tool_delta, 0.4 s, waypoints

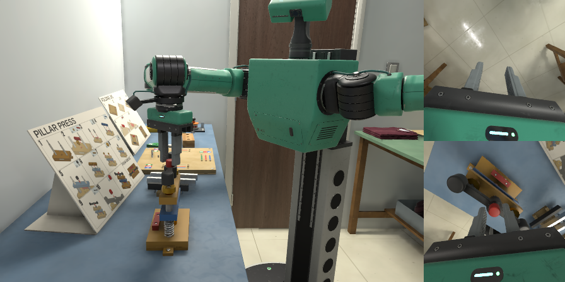R -98 232 745, 0 100 0, -77 0 64, 31. L 555 178 356, 1 100 0, 67 -1 74, 42. Base. Camera 431, 0 24 97, 100 -2 0

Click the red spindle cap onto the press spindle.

R483506427500500500500 L500500500
